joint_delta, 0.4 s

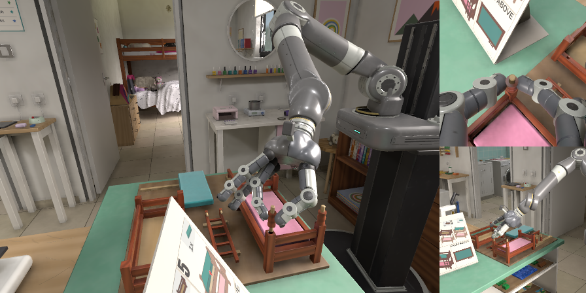R joints 15 56 68 120 60 -34 2, 534 460 152, 42 62 -67, 83 -56 0, 10, tips 0 -19 175, 30 97 176, 0 14 177, -30 95 176. Torso joints 748. Base. Camera 639 842 438, -1 -93 -36, -100 2 -2

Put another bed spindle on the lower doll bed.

R496522493499475487514490t500510496i500500500m500484493r500500500 B500500500
